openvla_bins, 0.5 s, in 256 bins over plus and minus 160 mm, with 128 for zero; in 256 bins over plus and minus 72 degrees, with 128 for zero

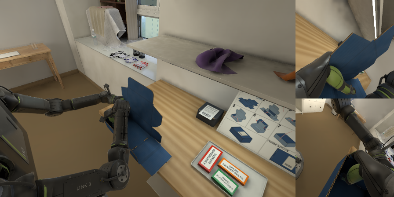R -218 153 829, -2 78 62, -74 -43 51, 22, tips 15 31 123, 21 67 125, 4 69 125, -13 66 122, -28 69 109. L -91 55 826, 54 56 -63, -84 33 -43, 96, tips 16 11 123, 21 -106 124, 4 -106 126, -13 -107 122, -28 -103 103. Base. Camera 1518, 1 -79 -61

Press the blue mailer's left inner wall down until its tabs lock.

125 127 131 122 127 118 3 128 134 127 128 122 127 128 124 128 128 127 127 128 126 128 128 128 128 128 128 128 255 128 128 128 128 128 128 128 128 128 128 128 128 128 128 128 128 128 128
